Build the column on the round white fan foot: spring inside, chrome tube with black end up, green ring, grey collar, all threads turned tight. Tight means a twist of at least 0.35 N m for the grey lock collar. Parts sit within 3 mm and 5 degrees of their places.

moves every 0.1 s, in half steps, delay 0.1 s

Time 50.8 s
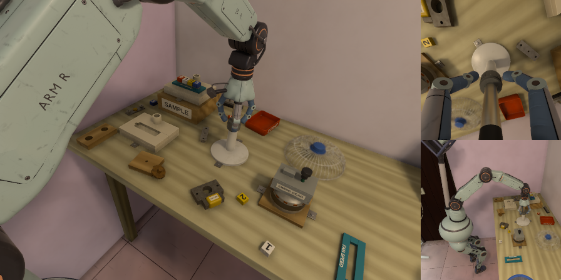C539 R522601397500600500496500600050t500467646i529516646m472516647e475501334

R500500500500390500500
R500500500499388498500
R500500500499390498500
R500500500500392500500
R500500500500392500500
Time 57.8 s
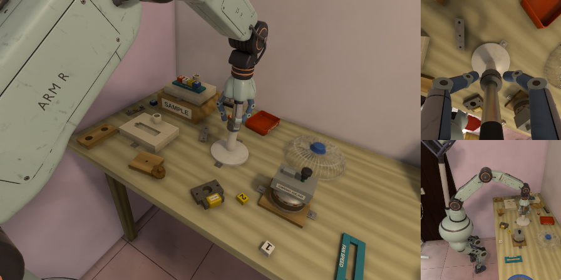C539 R522600397500600500591500460050t500467647i529517646m472516646e475501333

R500500500500390500500
R500500500500392500500
R499500498499392498500
R500500500499392498500
R500500500500392500500
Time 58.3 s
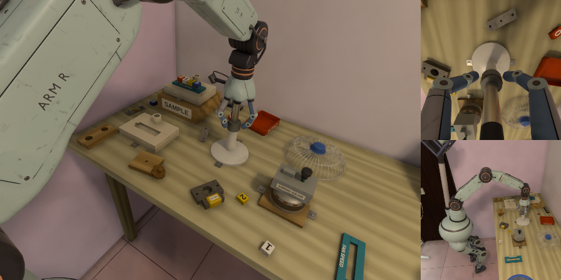C539 R522600397500600500582500557050t500467647i529517646m472516646e475501333

R500500500500392500500
R500500500500392500500
R500500500499394498500
R500500500499392498500
R500500500498392501500
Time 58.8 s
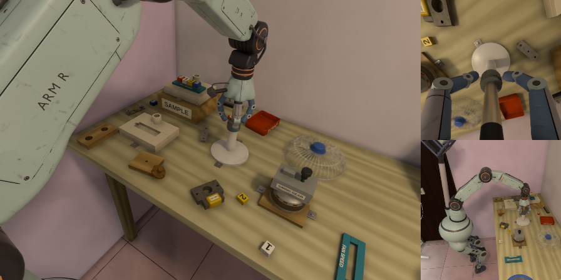C539 R522600397500600500495500600050t500467647i529517646m472516646e475501333

R500500500498394501500
R500500500499392498500
R500500500499390498500
R500500500500392500500
R500500500500390500500
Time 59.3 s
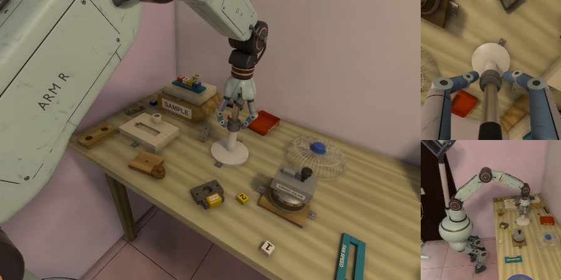C539 R522600397500600500412500548050t500467647i529517646m472516646e475501333

R500500500500394500500
R500500500499394498500
R500500500499390498500
R500498500500400500500
R500500500500438500500
